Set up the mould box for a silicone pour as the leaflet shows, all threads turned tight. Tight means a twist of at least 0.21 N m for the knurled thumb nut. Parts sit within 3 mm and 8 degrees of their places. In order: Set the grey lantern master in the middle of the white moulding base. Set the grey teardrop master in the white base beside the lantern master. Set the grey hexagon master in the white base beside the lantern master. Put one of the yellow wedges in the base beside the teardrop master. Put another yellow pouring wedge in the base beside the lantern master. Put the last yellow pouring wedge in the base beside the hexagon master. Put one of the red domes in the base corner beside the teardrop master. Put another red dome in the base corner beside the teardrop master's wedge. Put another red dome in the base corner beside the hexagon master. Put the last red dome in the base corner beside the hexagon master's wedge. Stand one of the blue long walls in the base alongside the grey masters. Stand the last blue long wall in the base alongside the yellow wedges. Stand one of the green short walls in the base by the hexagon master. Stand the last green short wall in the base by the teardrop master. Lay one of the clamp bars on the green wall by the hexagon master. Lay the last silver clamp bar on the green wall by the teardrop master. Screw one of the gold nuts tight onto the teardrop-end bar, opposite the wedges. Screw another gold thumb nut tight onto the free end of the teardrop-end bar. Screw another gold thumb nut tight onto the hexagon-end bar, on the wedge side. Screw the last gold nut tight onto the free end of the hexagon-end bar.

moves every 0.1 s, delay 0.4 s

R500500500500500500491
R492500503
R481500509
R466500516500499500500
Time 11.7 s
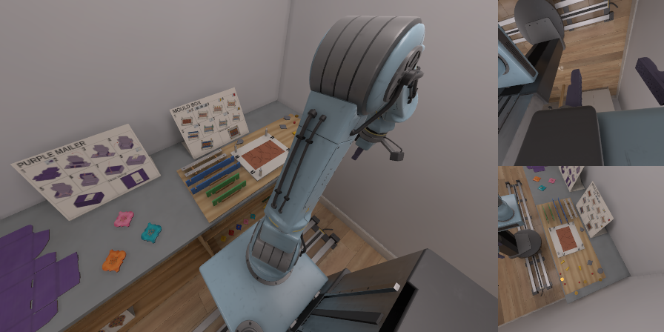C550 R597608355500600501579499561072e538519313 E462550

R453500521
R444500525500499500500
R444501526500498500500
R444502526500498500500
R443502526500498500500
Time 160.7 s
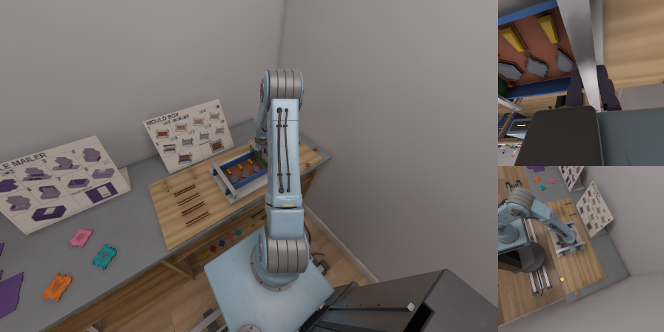C549 R518662414499600501584500554021e523548360 E467549

R500505500
R500505500
R500506500
R500506500
R500505500
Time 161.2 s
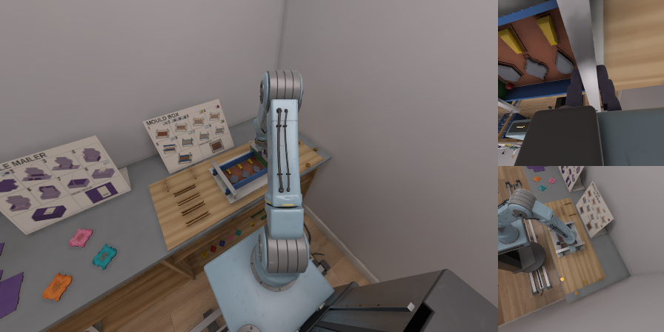C549 R518664414499600501584500555021e523549361 E467549

R500505500
R500505500
R500505500
R500505500
hold
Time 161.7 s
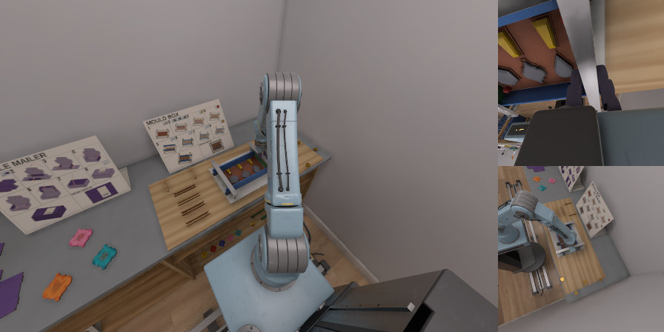C549 R518667414499600501584500555021e523551363 E467549

R500501500
hold
hold
R500500500
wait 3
R500500500500500500510
R500500500500500500508
hold
hold
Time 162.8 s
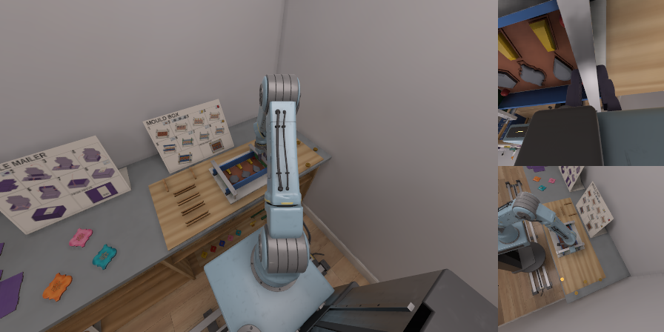C549 R518669414499600501584500555021e523553364 E467549

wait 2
R499495500
R501488499
R511483498500499500500
R524482498499499500509
R541486498499498500500
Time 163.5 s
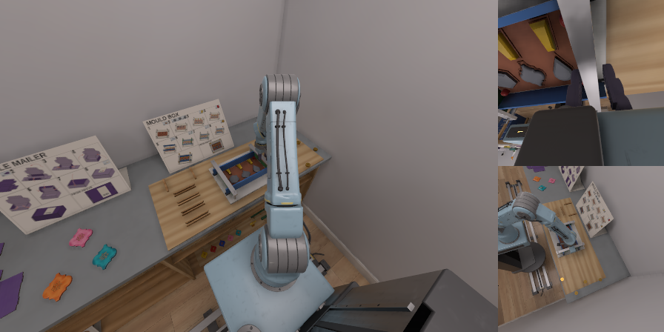C549 R518669414499600501584500555029e523553364 E467549

R554490497500497500500
R560495496500496500500
R560498496500496500500
R561500497500496500500
R560501497500495499500
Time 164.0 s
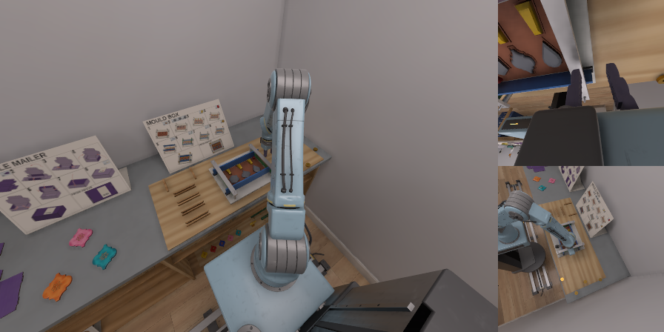C549 R525662413500600500583500556034e529548360 E467549

R561506496500495499500
R559513496500496500500
R550523497500497500500
R535529499500498500500
R519528499
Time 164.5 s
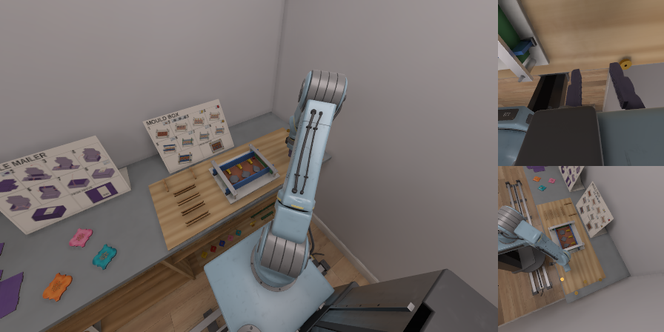C549 R558660411500600500579500562038e550549357 E467549

R508522499500499500500
R501511500
hold
R499500500
hold
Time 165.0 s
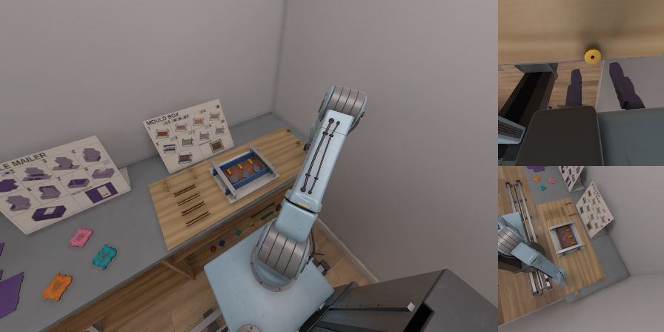C549 R583670410500600500575500567038e566560358 E467549

R500500500
hold
R500502501500503500500
R499505502500508500500
R499509502500509500500
R500512501500507500500
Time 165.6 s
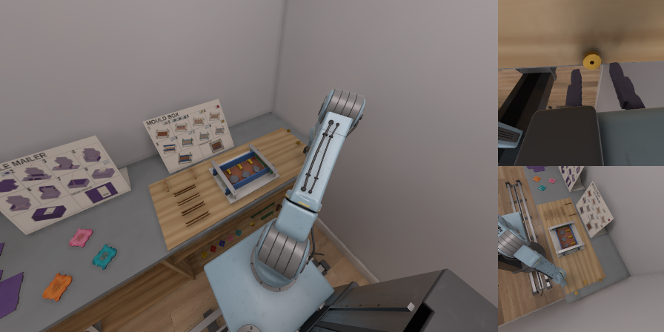C549 R584675410500600500574500567038e566562360 E467549

R501513500
R501511501
R501507501
R500504501
hold
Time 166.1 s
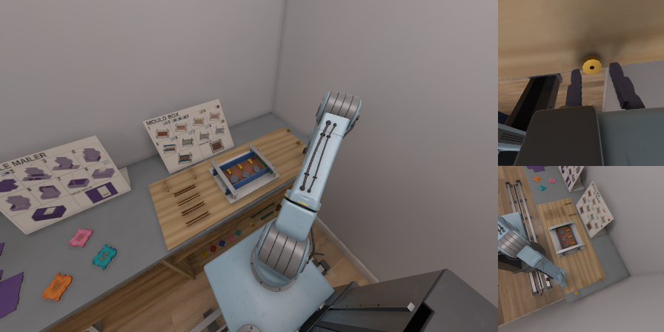C549 R584678410500600500581500559038e566564362 E467549

R500500500
R500499500500500499481
hold
R500500500
hold
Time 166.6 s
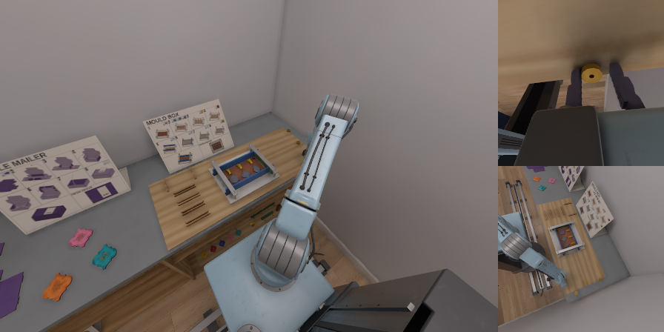C549 R584682411500600500581500558038e566567363 E467549

hold
hold
R500501500500501500490
hold
hold
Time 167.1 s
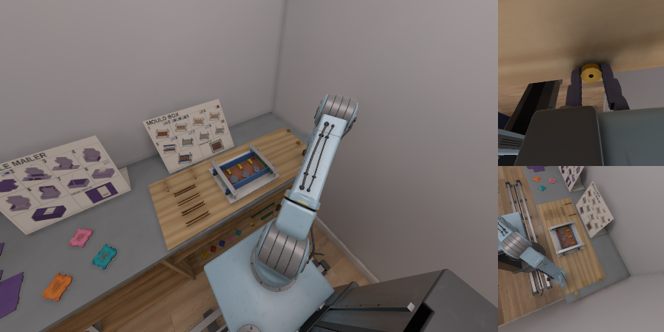C549 R584681411501600500581499558027e566567363 E467549

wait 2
R500498500
R500493500500499501500
R499483500500496500500
R498473499500493500500
R492459496500486500500
R485450492500480500500
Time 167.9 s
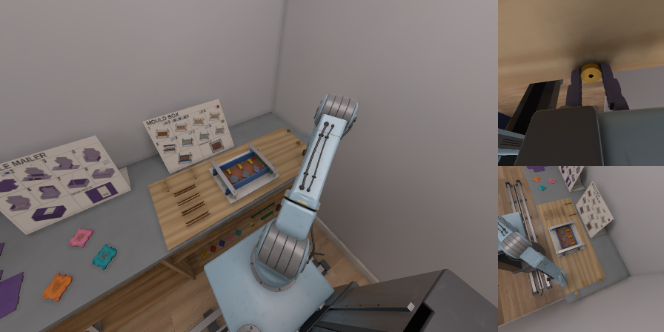C549 R584681411501600500582499557027e566566363 E467549

R473451487500477500500
R462462482499474500500
R452476478499472500500
R447488476499472500500
R444497475499473500500
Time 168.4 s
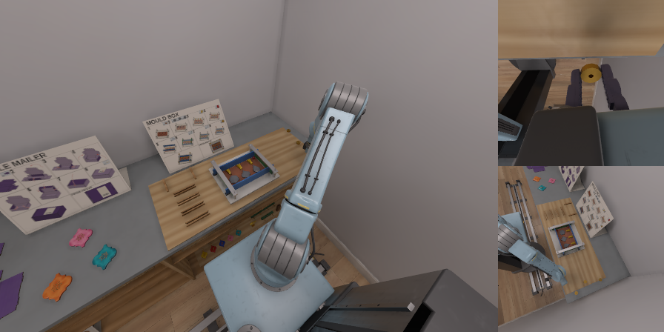C549 R582667409500600500571499570027e563554355 E467549

R446502475500475500500
R449507476500478500500
R457510480500483501500
R472514487500489501500
R487515494500494500500
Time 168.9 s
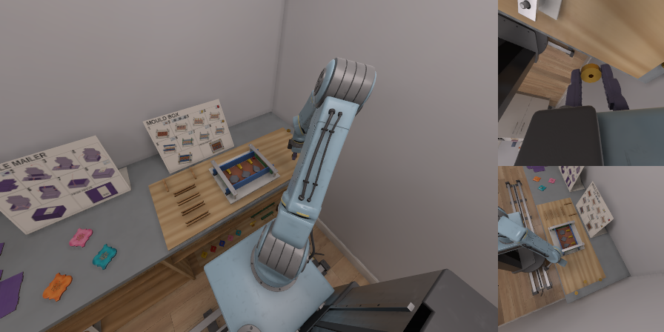C549 R555652397501600500524500597027e551538344 E467549

R495512498
R499507500
R501503500500500500500
hold
hold
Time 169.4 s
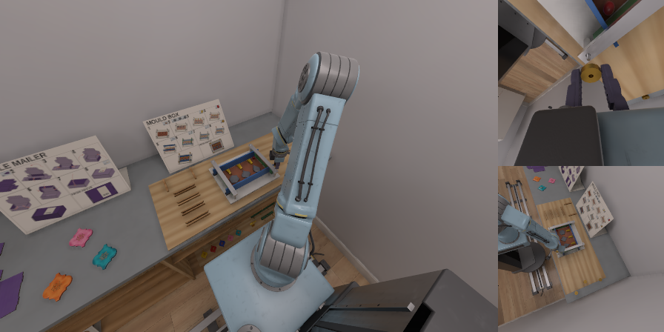C549 R536657388501600500496500600027e543537346 E467549

R500500500
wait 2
R500501500
R500503500
R500504500
R500505500
R500506500
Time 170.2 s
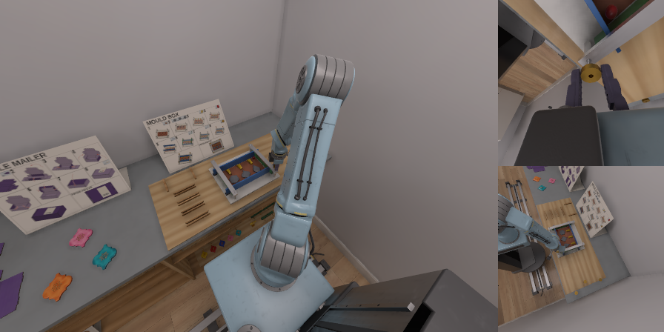C549 R536660388501600500495500600027e543538347 E467549

R500506500
R500505500
R500505500
hold
R500501500
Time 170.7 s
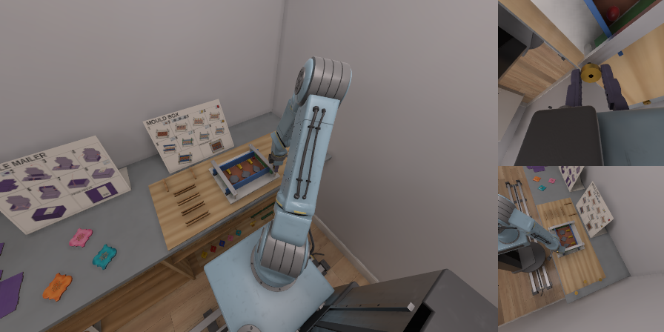C549 R536662388501600500495500600027e543540349 E467549

R500500500
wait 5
R497500500500523500500
R495500501500547501500
R494500502500554501500
R495500503500555500500
R495500504500555500500
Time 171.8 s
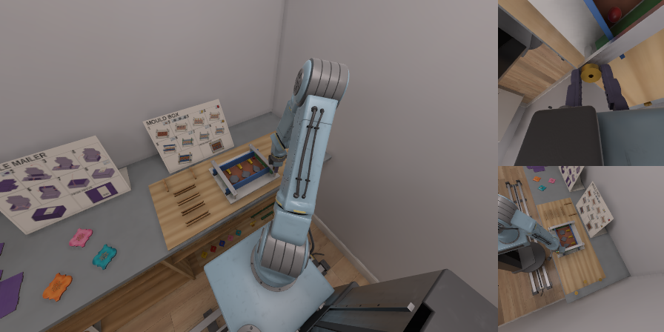C549 R536664388501600500495500600027e542541350 E467549

R496500505500556500500
R498500506500556500500
R499500506500555500500
R501500506500555500500
R502500506500554500500
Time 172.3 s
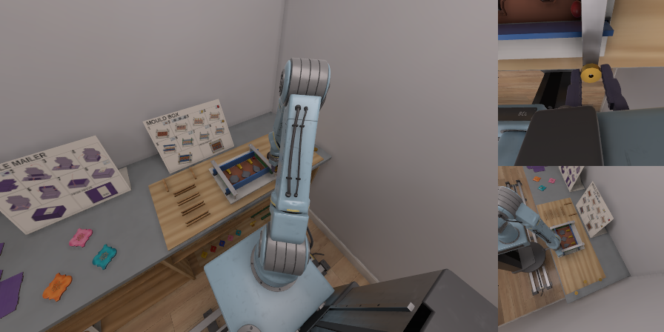C549 R533664389500600500579500561027e532540352 E467549

R503500505500555500500
R504500504500556500500
R505501503499556500500
R506501502499554500500
R506500501500555500500
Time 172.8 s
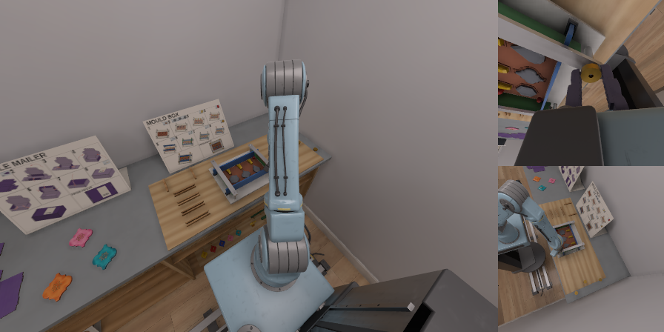C549 R533664393500600501592500461027e521542354 E467549

R506500500500556500500
R506500498500554500500
R506500497500555500500
R505500496500556500500
R504501495500554500500
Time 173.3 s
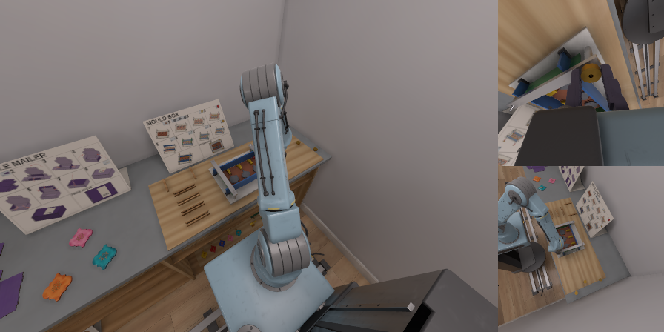C549 R536664395500600501510501401027e510546357 E467549

R503501494500555500500
R502501493500555500500
R501500493500555500500
R499500493499554500500
R498501493500555500500
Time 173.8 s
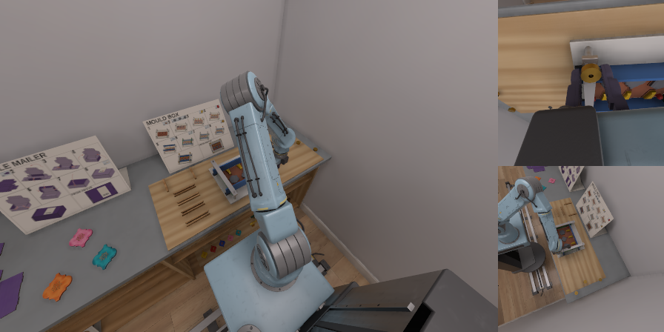C549 R539664393500600501419501442027e497552359 E467549

R497501494500555500500
R496500495500554500500
R495500496500552500500
R495500497500544500500
R496501498500530500510
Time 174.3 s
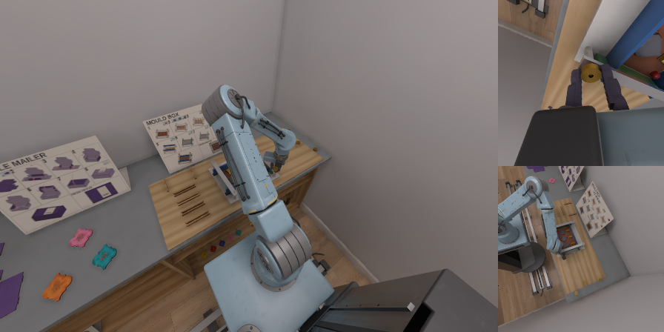C549 R539664390500600501409500542027e483562360 E467549

R498500499500516500506
hold
hold
hold
R501501499
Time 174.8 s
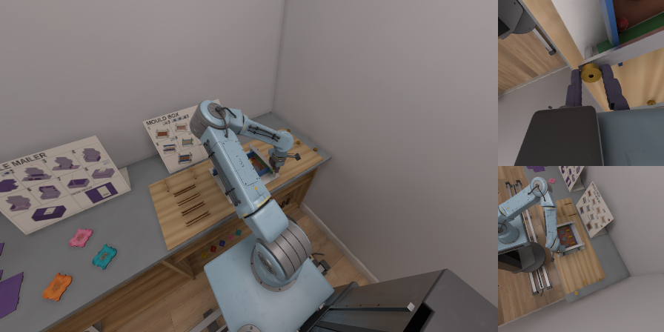C549 R536664388500600501472499596031e472572360 E467549

R501501498
hold
hold
hold
R503499501500477500500
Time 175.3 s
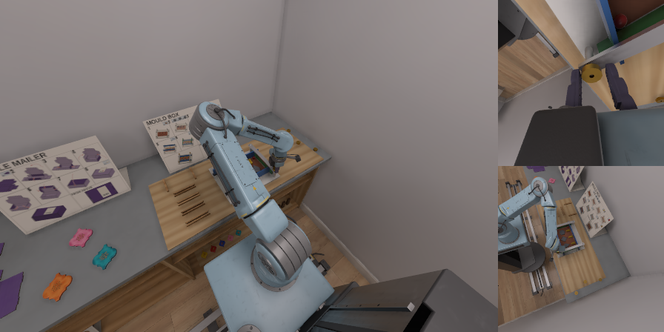C549 R536664388500600501476499597033e472572360 E467549

R506499503500454500500
R507500504500447500500
R505500505500444500500
R504499507500444500500
R503499508500443500500
R501500507499444500500
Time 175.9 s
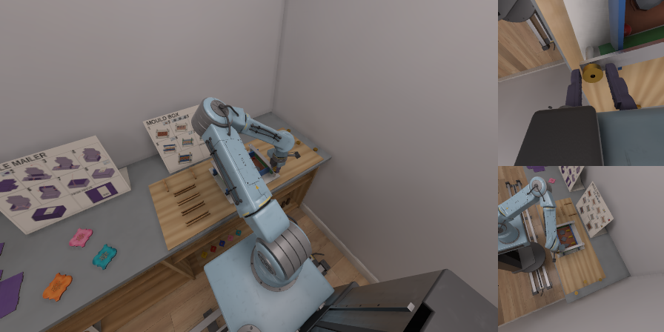C549 R538664388500600501445499584033e476568360 E467549

R499500507500444500500
R497500508500443501500
R496500507500443501500
R495500506500444500500
R494499504500443500500
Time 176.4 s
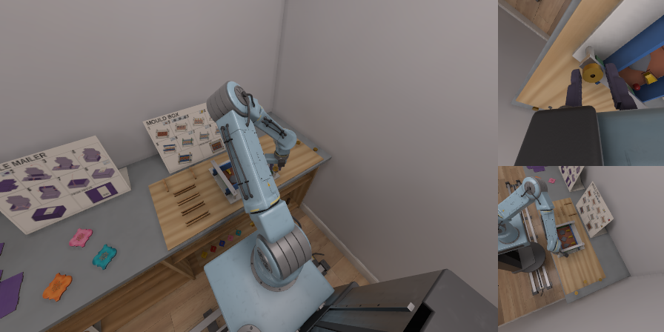C549 R540664391500600501400500503033e490557360 E467549

R493499502500443500500
R493500501500444500500
R492500500500444500500
R493500498500444500500
R493500496500443500500
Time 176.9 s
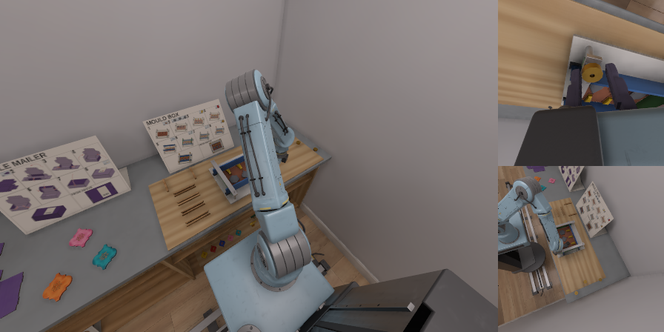C549 R537664395500600501461500408033e503549358 E467549

R494500495500444500500
R495500494500444500500
R497499493500443500500
R499500492500444500500
R500500492500443500500
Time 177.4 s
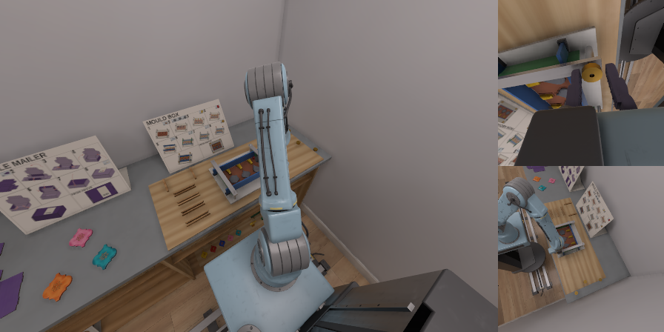C549 R534664394500600501553501415033e514544356 E467549

R501500493500444500500
R503500493500443500500
R505500493500444500500
R506500495500445500500
R507500496500443500500
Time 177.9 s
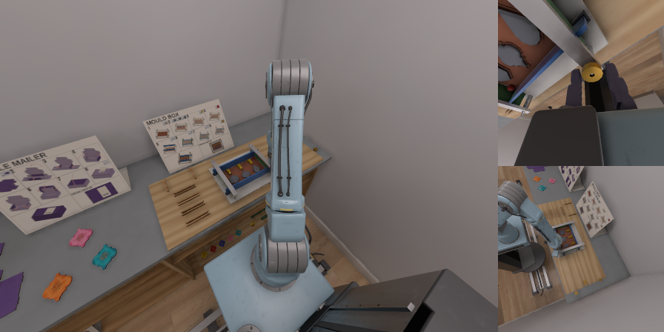C549 R532664390500600500598500517033e526541353 E467549

R508500497500444500500
R508500499500444500500
R507500502500445500500
R505500504500454501500
R503500504500468501500
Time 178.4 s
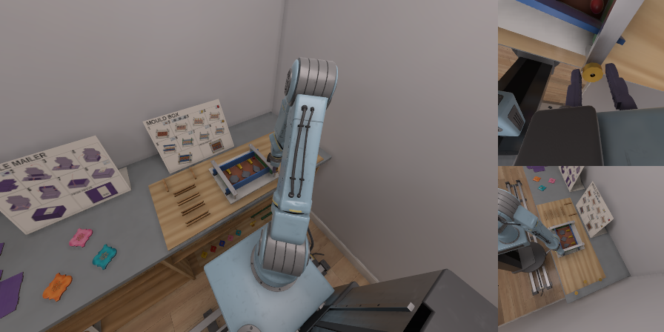C549 R534664388500600500541500591033e538540351 E467549

R501500503500483500500
R500500501500495500487
hold
hold
hold
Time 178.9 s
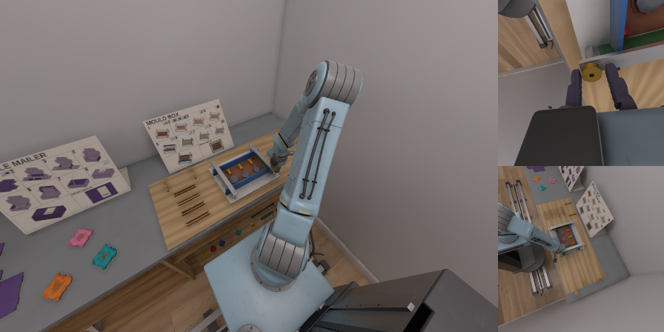C549 R538664388500600500445500583033e550542350 E467549

hold
hold
R498500498500524500490
R495500497500548500500
R494500498500556500500
R494500499499557500500
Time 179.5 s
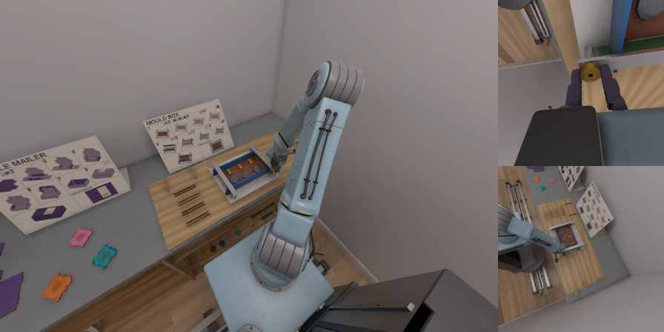C549 R538664388500600500441500581026e551542350 E467549

R494500501499557500500
R495500502499556500500
R495500503499556500500
R496500504499557500500
R497500504499556500500
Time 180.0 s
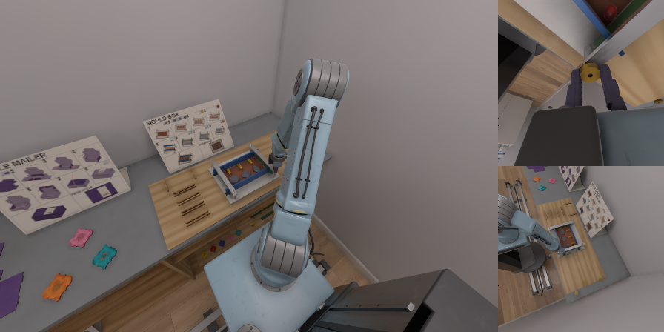C549 R536664388500600501505499600025e541541351 E467549

R498500505500557500500
R500500505500556500500
R501500505499557500500
R502500505500556500500
R504500504500557500500
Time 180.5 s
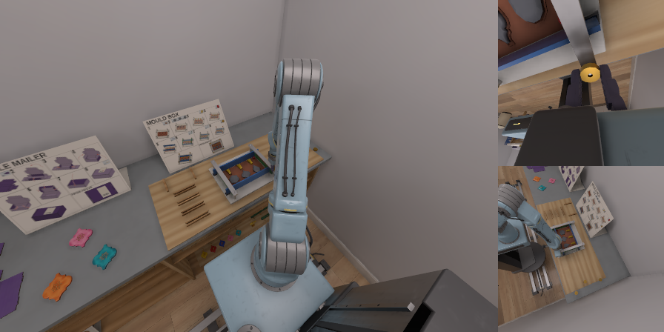C549 R533664390500600501595500532025e529541353 E467549

R505500503500557501500
R505500502500557500500
R506500501500556500500
R506500500500557500500
R506500499500556500500
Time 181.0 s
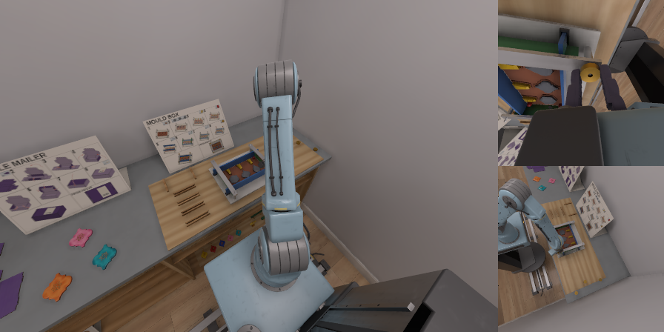C549 R533664393500600501574500433025e517543355 E467549

R506500497500557500500
R505500496500556500500
R505500495500556500500
R504500494500556500500
R502500493500557500500
